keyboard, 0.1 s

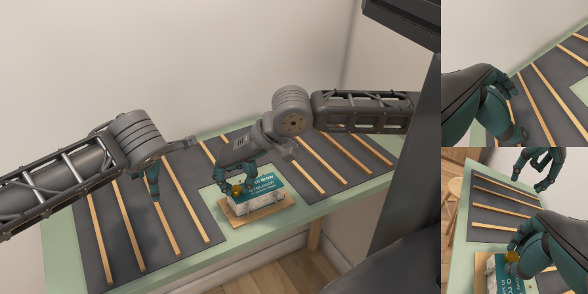R 1 574 556, 0 100 1, -99 0 12, 19, tips 14 29 125, 24 63 125, 7 64 125, -10 43 56. L -176 522 529, -1 100 2, 42 2 -91, 61, tips 15 -9 124, 24 -85 125, 6 -85 125, -10 -40 66. Base. Camera 1469, -4 63 77, 100 6 0

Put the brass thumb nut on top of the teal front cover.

R> f1 w1 e9 x15
